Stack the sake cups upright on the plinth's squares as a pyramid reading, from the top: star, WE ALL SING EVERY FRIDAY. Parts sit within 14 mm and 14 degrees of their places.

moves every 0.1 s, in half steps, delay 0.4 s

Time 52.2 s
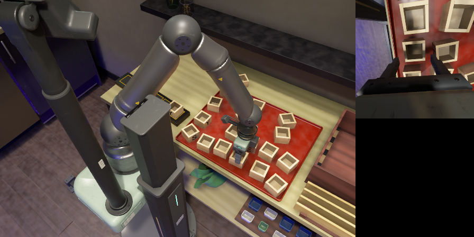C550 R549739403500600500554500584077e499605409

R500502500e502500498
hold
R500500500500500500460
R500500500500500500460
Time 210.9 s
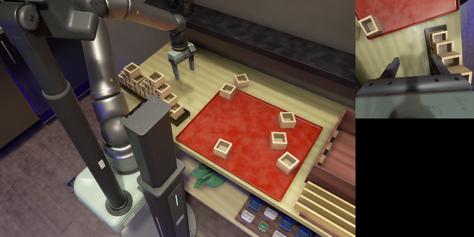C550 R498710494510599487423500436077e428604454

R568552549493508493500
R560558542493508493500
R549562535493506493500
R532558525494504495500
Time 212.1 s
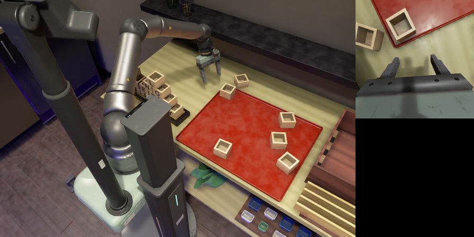C550 R528738515518594471416500446077e450646485

R527494472498462498462
R530494477498462498500
R532494479498462498500
R534494481498462498500
R536494485498462496500
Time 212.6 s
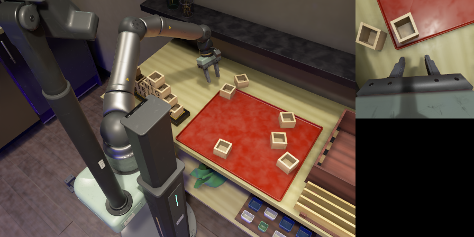C550 R531738513522594473423500436037e449644484

R535492489498462496500
R535494493498462498500
R539494496498464498500
R540494502498464498500
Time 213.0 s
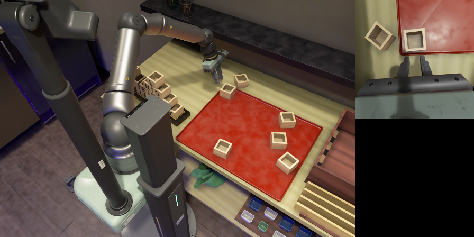C550 R538736508531593480445500416025e451637481

R538492506500462496500
R537492510500462496500
R535494511500462498500
R537496516500462498500
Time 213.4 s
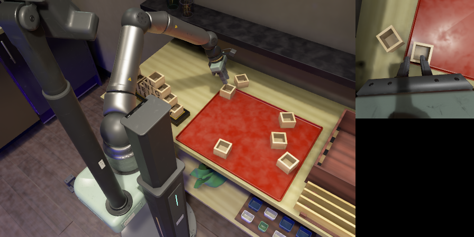C550 R546735506538592489472500404025e456632477

R533494515500466496500
R519496510500480498500
R506498505
hold
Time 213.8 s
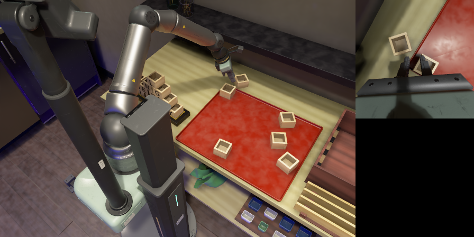C550 R554733508541591500501500400025e465628473

hold
R520534502502500500500
R538564506
R536566505
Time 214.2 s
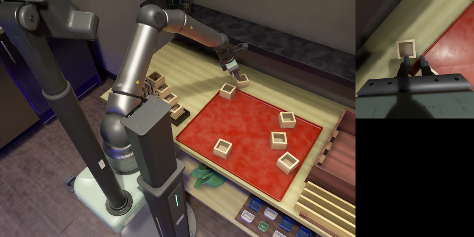C550 R559733511542591507517500402025e471627469

R522546504
R512530503
R508518501
hold
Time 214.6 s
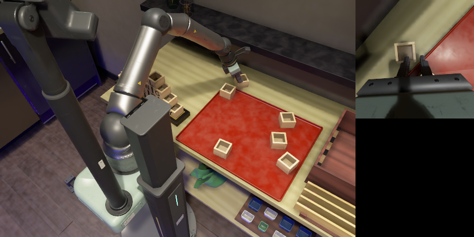C550 R563740511542591508517500401025e476632471

R502500500
R500500500500500500475
hold
hold
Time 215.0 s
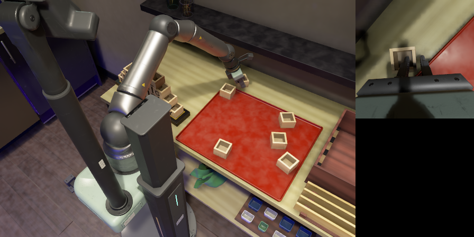C550 R566747512542591508517500401025e480638473

hold
hold
hold
R498496500500498500500
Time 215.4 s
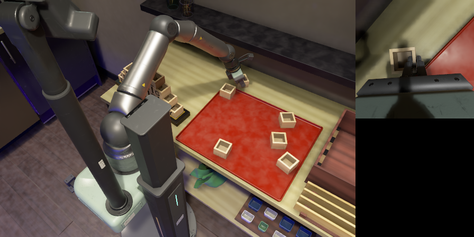C550 R567747512542591508517501401006e480639472

R490476499500492500500
R478454498500484500500
R470440499500474500500
R468434499500466500500
R464432500500462502500
R459434504500462502500
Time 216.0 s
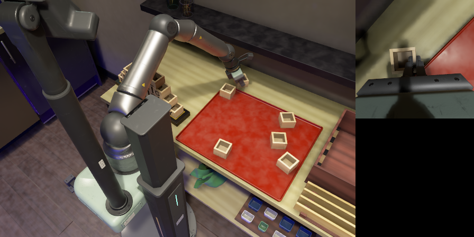C550 R566745512542591509520500402006e479636471

R453440511500464500500
R446446517500464500500
R439458526498462500500
R435470532500462500500
